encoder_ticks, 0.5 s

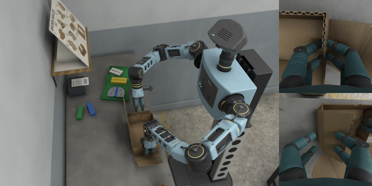R joints 50 47 -54 110 78 -87 -36, 445 -131 124, 0 33 -94, 1 94 33, 39, tips 18 -28 131, 19 28 131, -19 27 131, -19 -28 131. L joints 83 37 -108 104 77 -65 -19, 442 100 32, 6 -9 -99, 0 100 -9, 0, tips 18 6 129, 19 -6 130, -19 -4 131, -19 9 130. Torso joints 726. Base. Camera 624 831 1249, -13 -69 -72, -98 20 -1
2617,2586,1437,3302,2940,1056,1634,39,18,-28,131,19,28,131,-19,27,131,-19,-28,131,2995,2466,824,3233,2923,1313,1835,0,18,6,129,19,-6,130,-19,-4,131,-19,9,130,726,0,0,2048

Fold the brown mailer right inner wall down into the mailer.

2626,2520,1375,3274,2853,1043,1675,40,18,-28,131,19,28,131,-19,28,131,-19,-28,131,2993,2445,825,3181,2995,1301,1782,0,18,-17,114,19,30,100,-19,34,98,-19,-28,102,727,0,0,2048
